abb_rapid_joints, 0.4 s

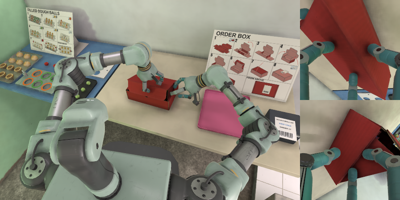R joints 68 39 -58 88 122 -82 -15, 578 -102 875, 14 70 -70, 13 69 71, 43, tips 0 -28 146, 24 20 147, -23 19 146. L joints 100 17 -89 90 116 -104 94, 573 26 932, 29 -5 -95, -94 19 -30, 69, tips 0 43 146, 38 -16 147, -41 -16 147. Torso joints 249. Base. Camera -82 -161 1593, 62 19 -76, 20 -98 -8
T_ROB_R: MoveAbsJ [67.5,38.6,-57.9,87.9,122.0,-82.2,-15.2], vmax, fine, tool0;
T_ROB_R: g_MoveTo 43.3;
T_ROB_R: Set_thumb [0.0,-27.7,146.4];
T_ROB_R: Set_index [24.0,20.4,147.2];
T_ROB_R: Set_middle [-22.6,19.2,146.3];
T_ROB_L: MoveAbsJ [99.5,17.1,-88.9,89.7,116.2,-103.8,94.1], vmax, fine, tool0;
T_ROB_L: g_MoveTo 69.3;
T_ROB_L: Set_thumb [0.0,42.5,146.3];
T_ROB_L: Set_index [38.2,-16.4,146.7];
T_ROB_L: Set_middle [-41.0,-15.6,146.8];
Set_torso [249.2];
Set_base [0.0,0.0,0.0];

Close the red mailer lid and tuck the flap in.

T_ROB_R: MoveAbsJ [66.7,37.6,-59.3,87.0,119.8,-82.3,-14.9], vmax, fine, tool0;
T_ROB_R: g_MoveTo 27.7;
T_ROB_R: Set_thumb [0.0,-27.6,146.4];
T_ROB_R: Set_index [19.8,3.2,145.3];
T_ROB_R: Set_middle [-24.7,3.1,146.4];
T_ROB_L: MoveAbsJ [100.3,13.7,-88.7,83.5,120.0,-105.1,91.6], vmax, fine, tool0;
T_ROB_L: g_MoveTo 66.3;
T_ROB_L: Set_thumb [0.0,38.3,146.3];
T_ROB_L: Set_index [37.0,-20.7,146.4];
T_ROB_L: Set_middle [-40.5,-9.7,145.2];
Set_base [0.0,0.1,0.0];
